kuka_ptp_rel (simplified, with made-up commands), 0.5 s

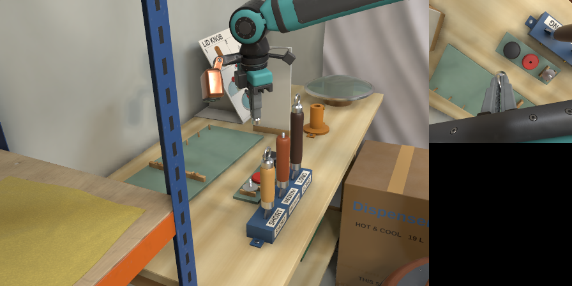R joints -19 -2 109 -6 72 -41, 604 167 158, 5 -8 -100, -88 46 -8, 4. Camera -19 897 545, 66 -61 -44, -70 -71 -6

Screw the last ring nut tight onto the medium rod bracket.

PTP_REL {A1 -4.41, A2 -3.89, A3 1.06, A4 1.37, A5 2.56, A6 -16.37}
GRIP(0.2)
